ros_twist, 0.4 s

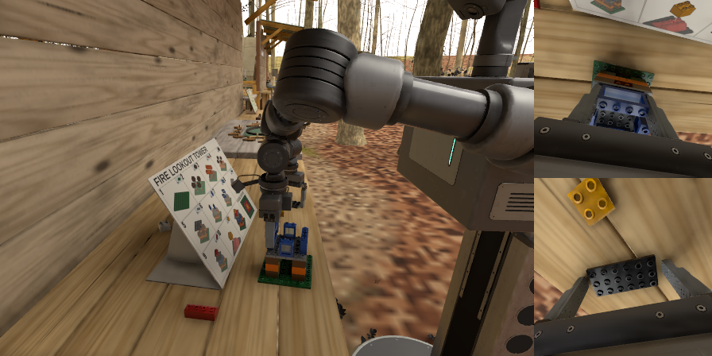R 443 -362 773, 0 0 -100, 91 -41 0, 110. L 496 28 857, 0 0 -100, -14 -99 0, 63. Base. Camera 490 664 1237, 3 -94 -34, -100 -4 1

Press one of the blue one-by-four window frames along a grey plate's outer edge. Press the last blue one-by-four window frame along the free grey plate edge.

right_twist: {linear: {x: -0.002, y: 0.002, z: -0.001}, angular: {x: 0.00, y: 0.00, z: 0.00}}
right_gripper: {position: 0.110}
left_twist: {linear: {x: -0.004, y: 0.000, z: -0.005}, angular: {x: 0.00, y: 0.00, z: 0.00}}
left_gripper: {position: 0.053}
cmd_vel: {linear: {x: 0.000, y: 0.000}, angular: {z: 0.000}}
